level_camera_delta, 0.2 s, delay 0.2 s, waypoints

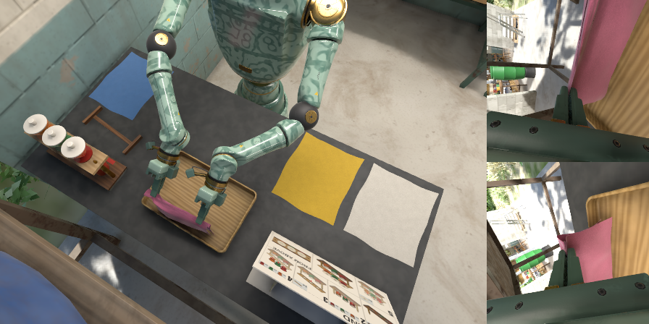R -313 893 270, -39 59 -70, 29 81 51, 2. L -156 891 180, -40 59 -71, 29 81 51, 2. Base. Camera 1035, -2 92 39, 100 2 0

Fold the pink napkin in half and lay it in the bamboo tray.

R510525519499500500498 L510525518499500500498 B500500500
